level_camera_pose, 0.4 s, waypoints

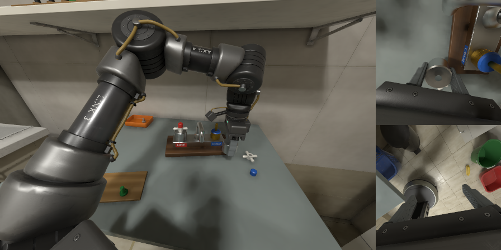R 502 249 17, 0 100 0, 86 0 -51, 110. L 154 299 361, 0 100 0, 13 0 99, 50. Base. Head 31 29. Camera 367, 0 49 87, 100 0 0
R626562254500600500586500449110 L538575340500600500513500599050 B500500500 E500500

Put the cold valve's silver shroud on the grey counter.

L541588334500600500513500599038
